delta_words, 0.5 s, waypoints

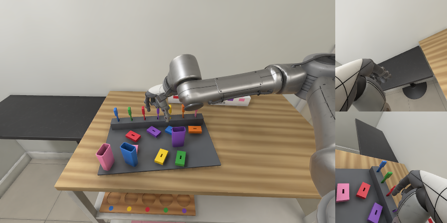R -40 396 466, 1 100 1, -72 0 70, 56, tips 11 2 134, 16 100 135, 7 47 80, -11 43 71. L -493 221 285, 0 100 0, 31 0 -95, 104, tips 9 10 133, 25 -112 135, 7 -113 135, -11 -113 131. Base. Head -18 39. Camera 1349, 0 63 77, 100 0 0

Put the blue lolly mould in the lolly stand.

R left 99 down 21 near 118 ccw 19 close 1t499500500i500500500m500500500r500500500 L left 1 tipaway 0 B500500500 E501500
